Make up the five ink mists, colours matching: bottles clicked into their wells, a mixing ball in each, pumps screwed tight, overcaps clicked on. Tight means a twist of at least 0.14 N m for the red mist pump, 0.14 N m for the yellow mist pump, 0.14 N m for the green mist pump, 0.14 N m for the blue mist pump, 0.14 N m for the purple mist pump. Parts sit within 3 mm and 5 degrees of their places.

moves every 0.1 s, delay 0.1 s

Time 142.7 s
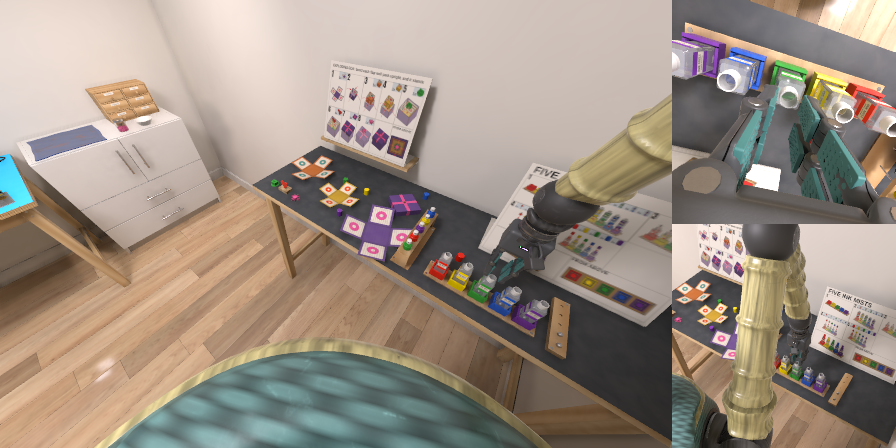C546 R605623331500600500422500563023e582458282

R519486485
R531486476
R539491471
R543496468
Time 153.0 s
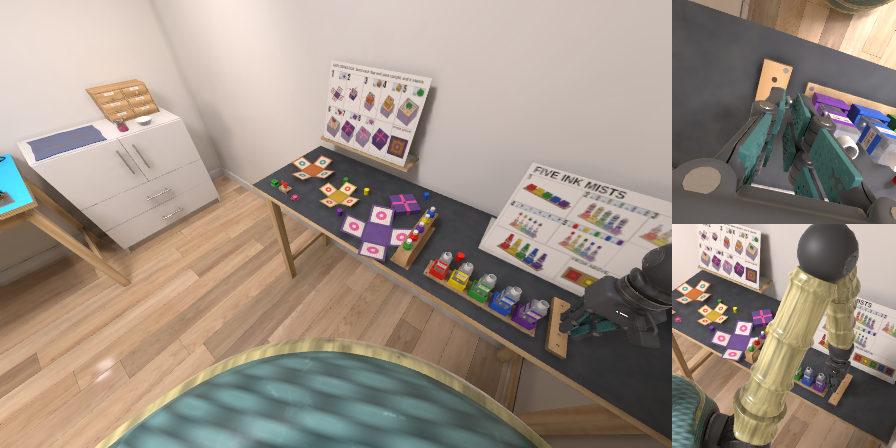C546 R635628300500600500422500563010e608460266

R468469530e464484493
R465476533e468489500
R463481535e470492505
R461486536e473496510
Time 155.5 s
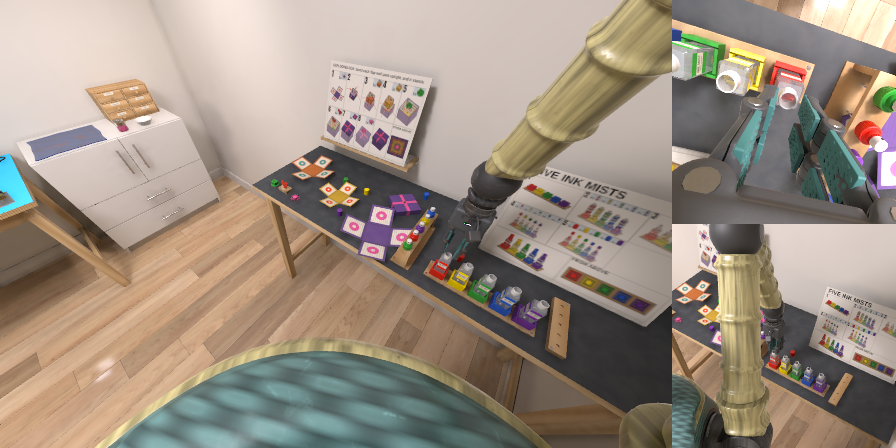C546 R582623349500600500422500563023e565460292

hold
hold
hold
hold
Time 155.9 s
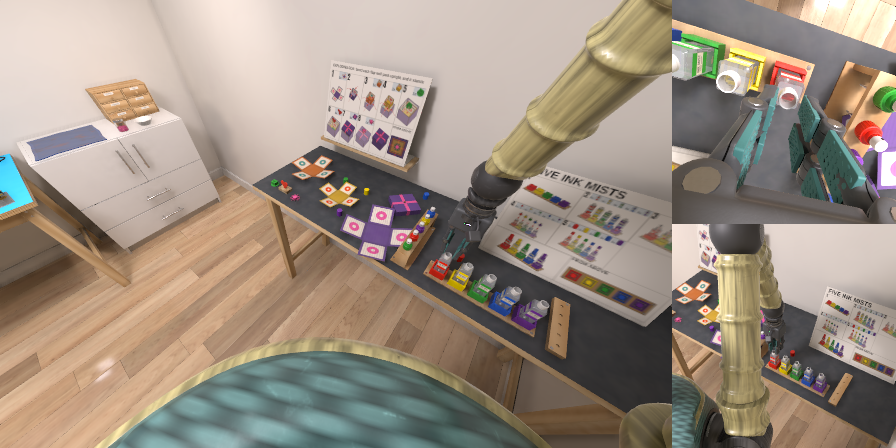C546 R582623349500600500422500563023e565460292

hold
R499495503
R496490507500500500503
R490488518500500500503
R485490529500500500521
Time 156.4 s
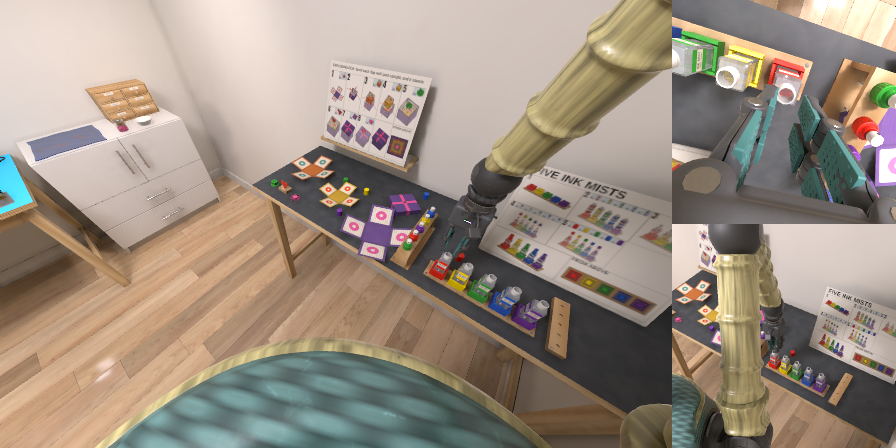C546 R582621350500600500422500563025e564460291

R481494539
R479498543
R479500540
R483501533
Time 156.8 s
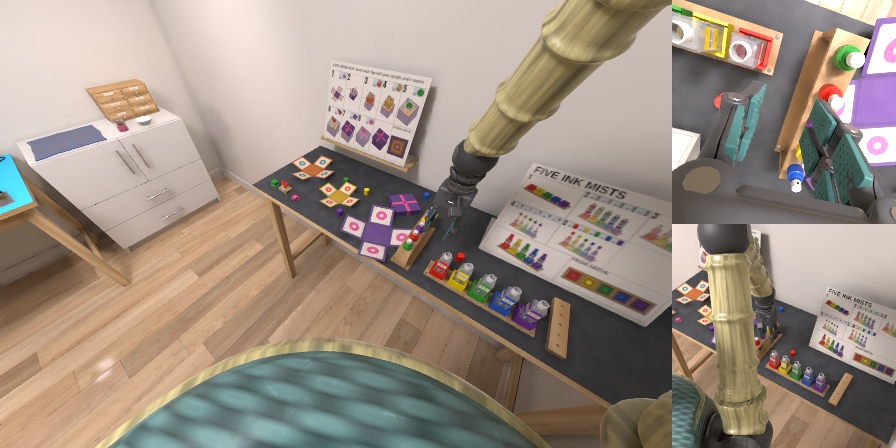C546 R574619365500600499422500563046e557463297

R489502522
R493501513
R497500506
hold
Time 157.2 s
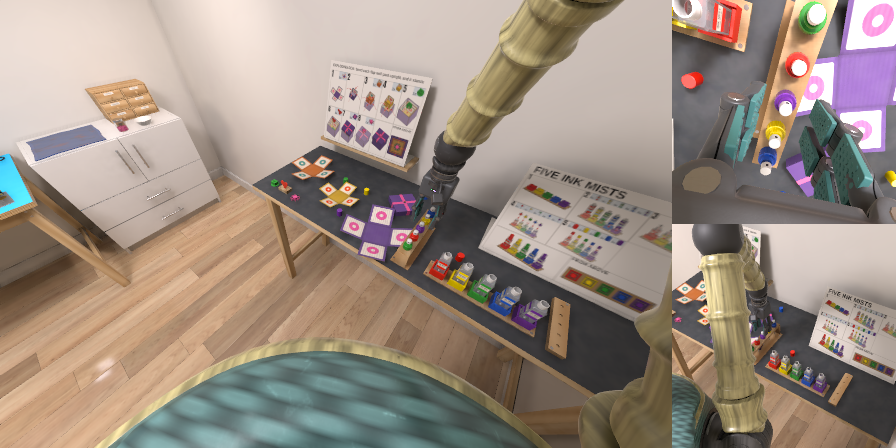C546 R569619376500600499422500563046e553467303

R500500500
hold
hold
hold
R500506498500500500489
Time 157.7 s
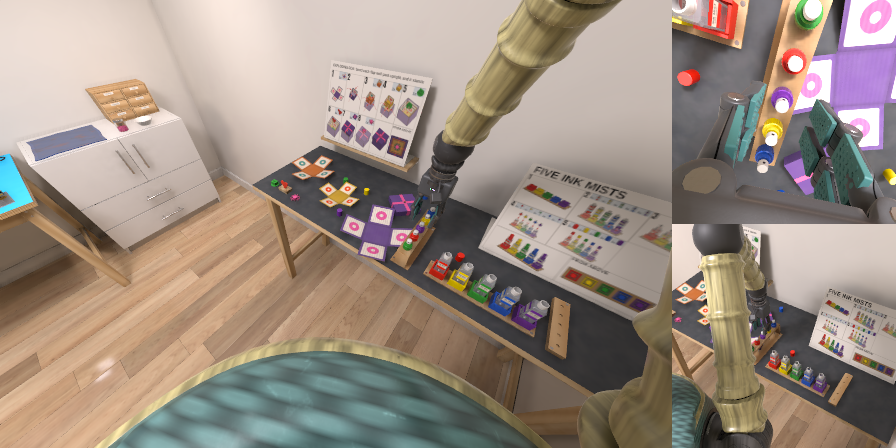C546 R569619376500600500422500563046e553467303

R500513497
R500521498
R500524499
R500520500
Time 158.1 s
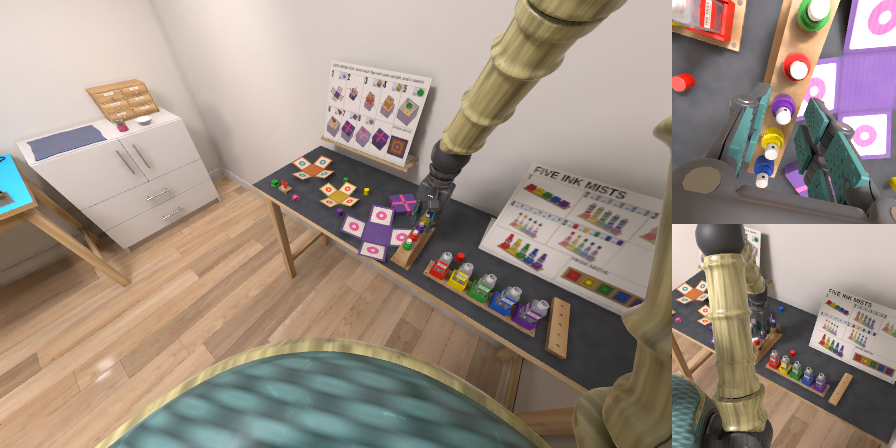C546 R569626376500600500422500563035e554469306

R500512500
R500505499
hold
R500500500
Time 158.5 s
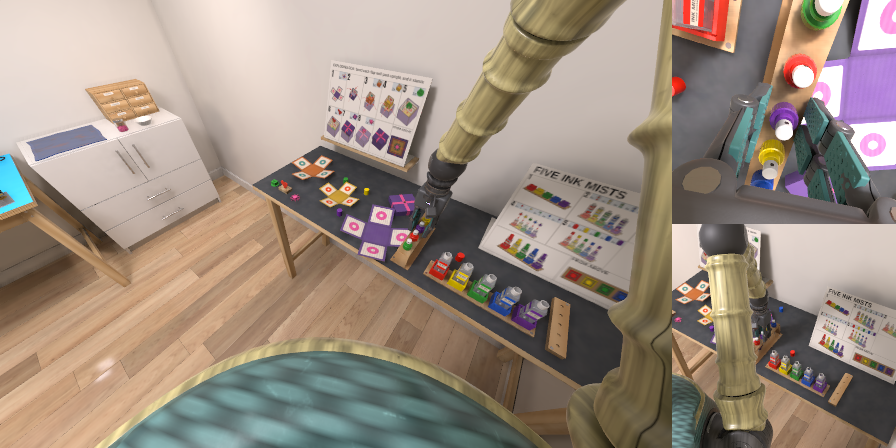C546 R569631375500600500422500563035e555473310

R500500500500500500465
hold
hold
hold
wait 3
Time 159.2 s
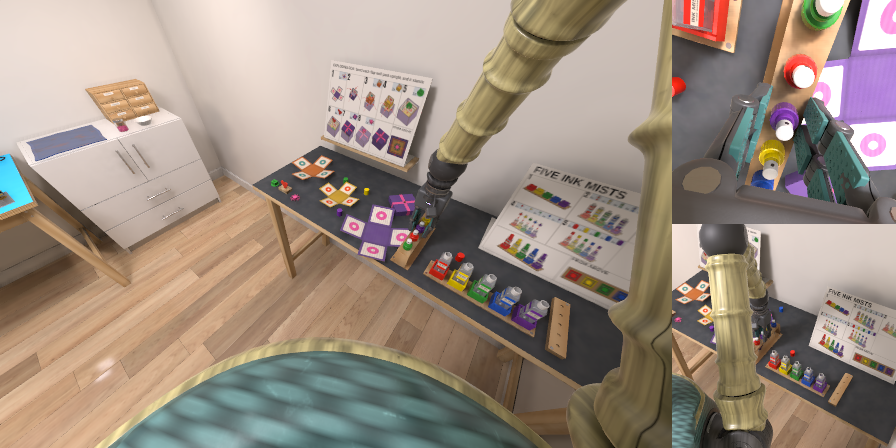C546 R569631375500600500422500563029e555473310

hold
hold
hold
R500493500
R500485500
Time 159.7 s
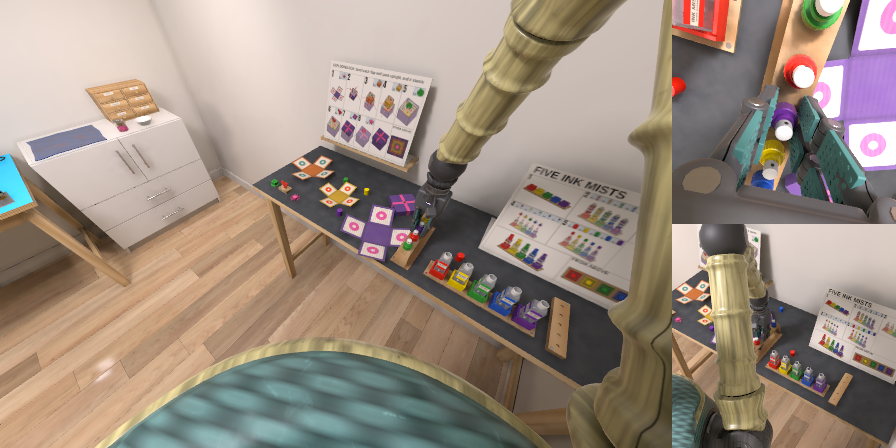C546 R569630375500600500422500563023e555473310

R499471500
R499462500
R500460500
R501465498500498500500
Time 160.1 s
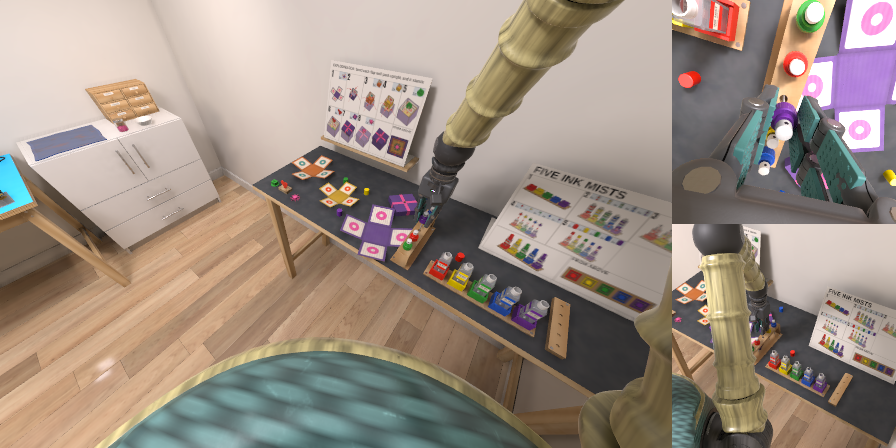C546 R569618376500600500422500563023e554467303

R508475490500488500500
R517484480500476500500
R527490469500463500500
R534493461499454499500
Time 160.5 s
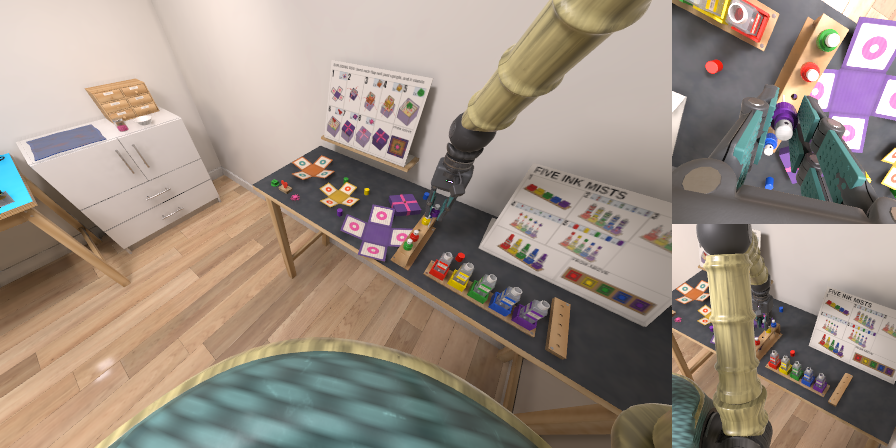C546 R574608370500600500409500542023e559460292

R536495457499453499500
R536496457499457499500
R537498457500459499500
R537499457499461499500
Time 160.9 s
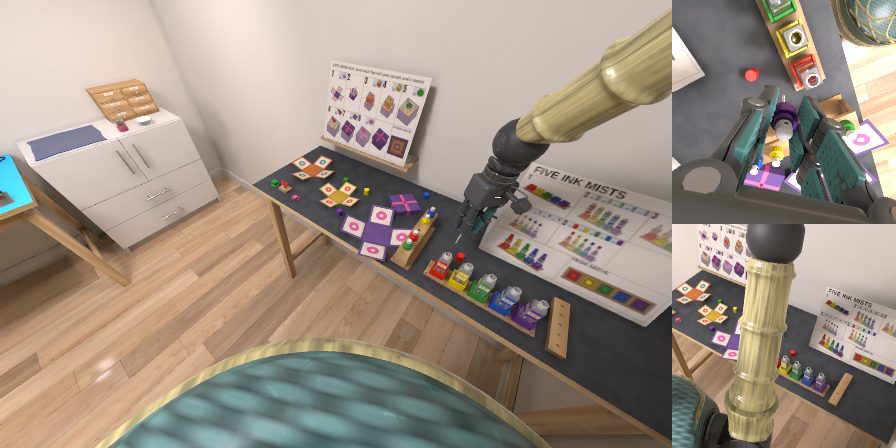C546 R589606352500600500403500476023e585456276

R537499456499462499500
R535499458499463499500
R527500468499471499500e543509460
R518501478499480499500e530508472
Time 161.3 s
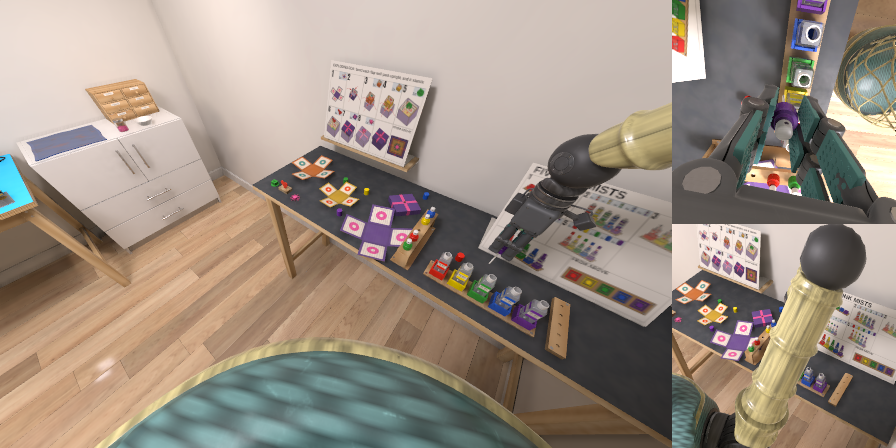C546 R604605334499600500430500429023e608457256

R514501484499484499500e521506478
R513500484499484499500e515504480
R514500482500484500500e486491492
R514500482500482500500e455478507
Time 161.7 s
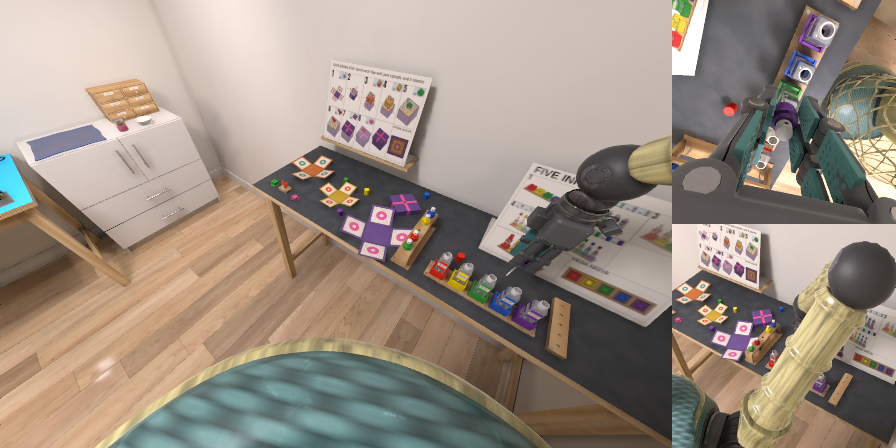C546 R611606326500600500450500413023e619460245

R513499484499481499500e446477514
R513498484500480499500e453483513
R515499482500479499500e463488509
R518501480500477499500e471491507
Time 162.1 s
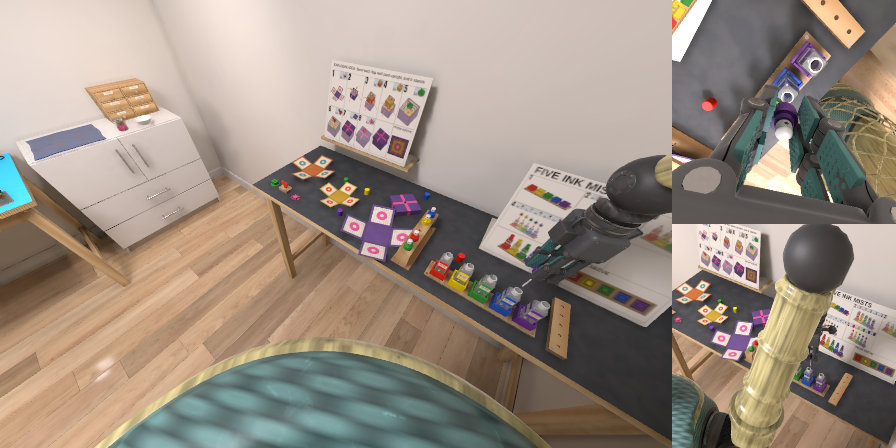C546 R617605319500600500477500403023e601452248

R518501479499474499500e476494506
R515500481499475499500e482495505
R510500486500482500500e488497504
R507500492500490500500e493498503
